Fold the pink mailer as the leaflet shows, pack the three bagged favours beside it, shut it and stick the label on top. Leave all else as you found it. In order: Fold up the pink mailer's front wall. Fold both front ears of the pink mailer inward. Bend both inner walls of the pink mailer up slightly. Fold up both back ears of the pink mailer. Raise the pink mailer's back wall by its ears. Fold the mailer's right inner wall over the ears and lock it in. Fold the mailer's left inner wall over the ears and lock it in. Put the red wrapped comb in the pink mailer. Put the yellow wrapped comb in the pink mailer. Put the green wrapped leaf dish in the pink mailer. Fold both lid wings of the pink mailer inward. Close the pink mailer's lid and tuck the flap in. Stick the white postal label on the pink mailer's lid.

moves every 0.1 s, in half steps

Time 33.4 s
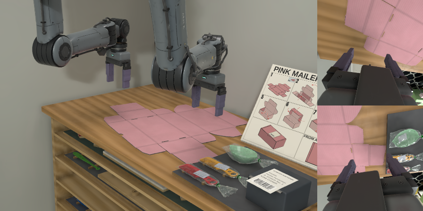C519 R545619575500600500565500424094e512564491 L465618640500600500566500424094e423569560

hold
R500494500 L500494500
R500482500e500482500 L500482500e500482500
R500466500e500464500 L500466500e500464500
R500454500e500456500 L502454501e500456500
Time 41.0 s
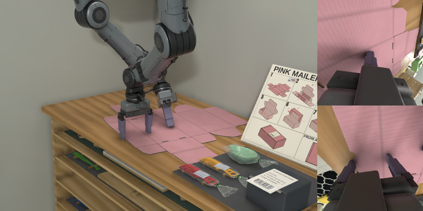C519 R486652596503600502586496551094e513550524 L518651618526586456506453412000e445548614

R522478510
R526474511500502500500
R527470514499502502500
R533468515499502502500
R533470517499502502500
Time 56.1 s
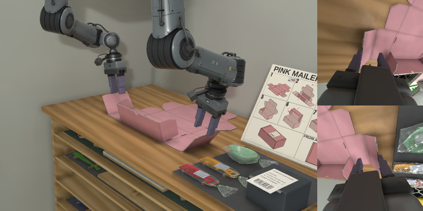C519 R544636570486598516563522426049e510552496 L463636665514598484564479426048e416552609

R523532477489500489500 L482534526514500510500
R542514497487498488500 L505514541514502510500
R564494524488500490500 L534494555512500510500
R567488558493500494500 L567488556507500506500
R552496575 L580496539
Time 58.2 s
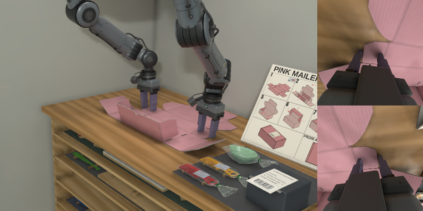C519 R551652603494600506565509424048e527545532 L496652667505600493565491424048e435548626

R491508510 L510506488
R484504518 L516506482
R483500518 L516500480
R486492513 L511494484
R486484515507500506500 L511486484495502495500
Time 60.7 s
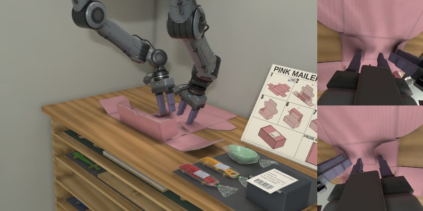C519 R531646626477593527561535429048e521542544 L516646644523594473561465429048e442548616

R501500498 L500500500
R504488493497500497500 L495486505503500503500
R510474488491500493500 L489474511509500507500
R517470478486500490500 L482472520513500512500
R525472470483500487500 L475472530515500514500
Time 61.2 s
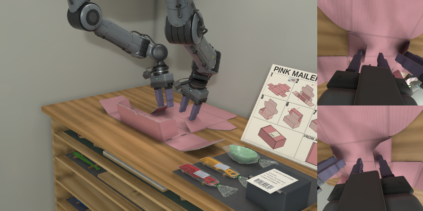C519 R534641622483597520563526427048e520545539 L513641647517597480563474427048e439550614

R531480463483500485500 L471480538517500515500
R532488461483500485500 L468490541517500515497
R528488458482500484500 L479502546518500517500
R523476463483500487500 L490510551517502521488
R511458474488500490500 L504514545509502521500
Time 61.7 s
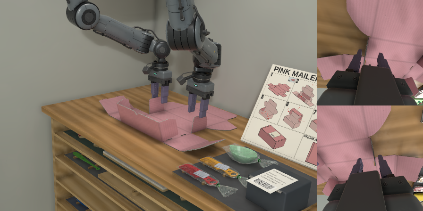C519 R542635612496600504565506424048e521547531 L507640660499600495565497424048e436549620

R499442483493500496492 L510516532498500520500
R492438483489500501500 L506510516
R490444483486500506500 L503502505497500503500
R491466489490500506500
L501500498500500500500
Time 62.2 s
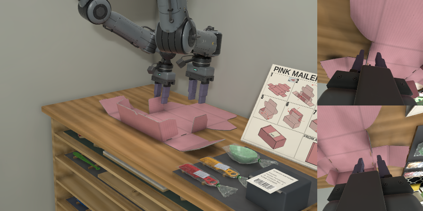C519 R540622608495600496565501424041e514549529 L508642663492599493565500424036e446544627

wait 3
R500500500
hold
hold
L500500500500500500464
hold
hold
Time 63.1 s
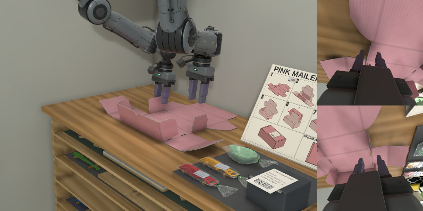C519 R540622608495600496565500424040e514549529 L508642662492599493565500424036e445545626

hold
hold
hold
L500500500501500498500
L496496499506500493500
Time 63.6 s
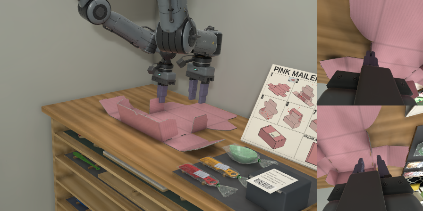C519 R540622608495600496565500424040e514549529 L508642662492599493565500424002e445545626

L492490500513500485500
R496500501 L486488498519500478500
R495500505 L482486497522500473500
R494500507 L483484495525502472500
R494500507 L481486495527502470500
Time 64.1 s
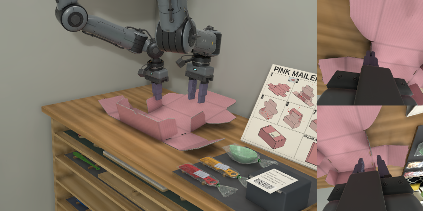C519 R539622609495600496565500424040e514549530 L505638662512599510566500424002e423550619

R496500507 L479488494528502468500
R496500507 L477488494526502468500
R494500507 L477490494525502470500
R495500505 L479492494526500472500
R496500505 L481494493523500475500
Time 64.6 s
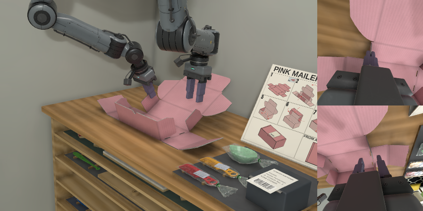C519 R538622610495600496565500424040e514548531 L499635659538587532566500425002e400548617

R496504505500500500497 L485496494518502480500
R497516503 L488500497515502483500
R496530499 L492500498512500487500
R499536498500500500497 L497500497508500494500
R499538498500500500493
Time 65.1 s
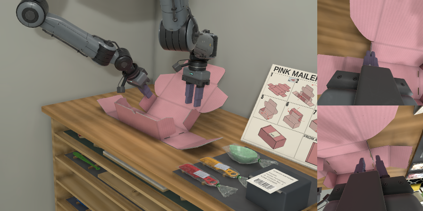C519 R537627611495600496565500424034e516548532 L496634658548577541565500424002e394547615

R500536500 L499502502
R498534499
R498520499
R498506499
hold
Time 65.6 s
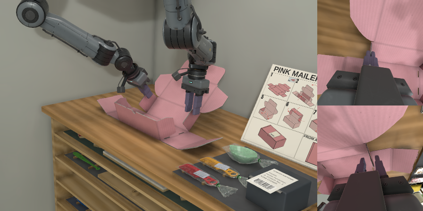C519 R537634610495600496565500424030e518547533 L496634658548577541565500424002e394547615

R500500500500500500470
hold
hold
hold
hold
hold
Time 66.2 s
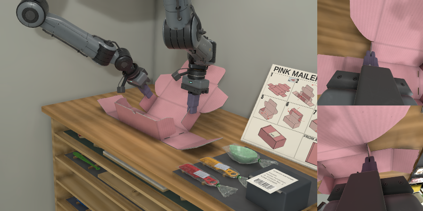C519 R537634611495600496565500424002e518547533 L497634658549577541565499424002e394547615

hold
hold
L498502501502500499522
hold
hold
hold
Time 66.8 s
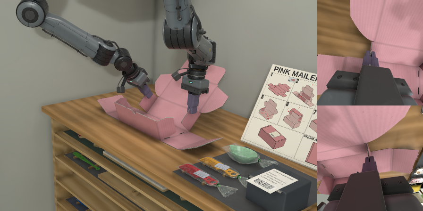C519 R537634611495600496565500424002e518547533 L496634658549577541565499424004e394547615

hold
hold
L497494497
R494500498508500492500 L481470486e468488503
R490500493515500483500e507514446 L462450471500498500508e444478499
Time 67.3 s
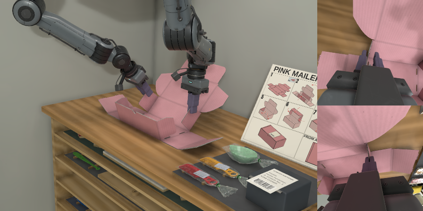C519 R536634610498600498565500424002e518547532 L494630656549576542565500424024e391546615

R485502487519500476500 L447464458502494499500
R483502485522500473500 L445484453504492495514
R482502484525500472500 L443494453504492493500
R480504484525500472500 L443496453504492493512
R480504484525500472500 L443498453504492495500
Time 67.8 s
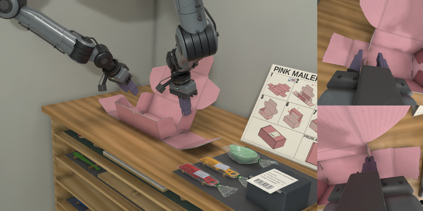C519 R532634606523595519564500424002e526549513 L478626643550573547570498429044e377540608

R482506484525500472500 L448498456502492494500
R482510484522498473500 L468498474501494496500
R483512487522498473500
R487512488520500474500
R487510488516500482500
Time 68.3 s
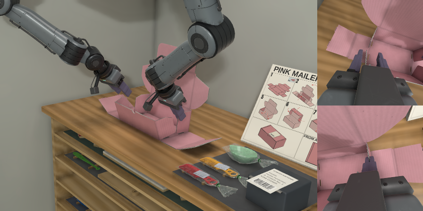C519 R527637602544581538565500424002e535546513 L472625638549571550573498431044e372538603

R490510491509500490500
R493512494e497500512
Re498500506
hold
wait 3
L498500499
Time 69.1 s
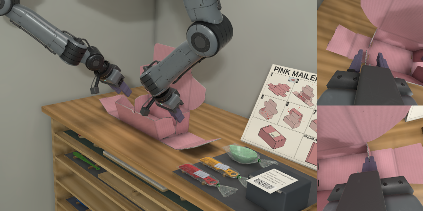C519 R526637601548578541565500424002e535545516 L473625638549571550573498431044e372538603

L496500499
hold
hold
hold
L504510514502494494497
L513522528503488488492
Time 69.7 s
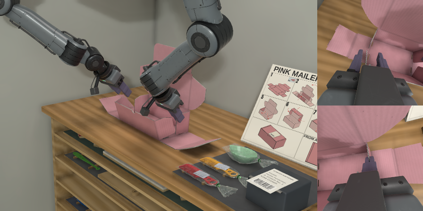C519 R526637601548578541565500424002e535545516 L473626639550570551574497433044e373538602

L520530533502490492500
L520530526
L512518516
L503508505
hold
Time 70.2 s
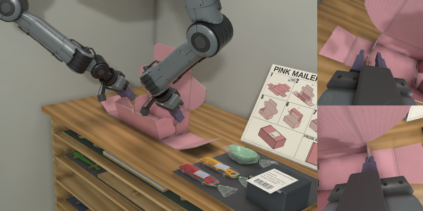C519 R526637601548578541565500424002e535545516 L477632645550568554576495436036e380542602

L498500499500500500464
hold
hold
hold
L502500499498500501500
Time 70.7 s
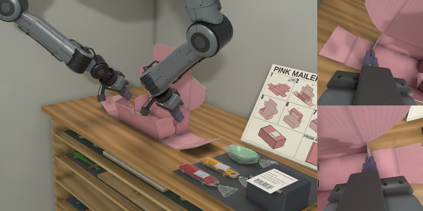C519 R526637601548578541565500424002e535545516 L476632645550568554576495436002e379542602

L510504501493508509500
L518510503491516518500
L519512507487512523500
L514514510483504522500e521510529
L514516510484500520500e527512524
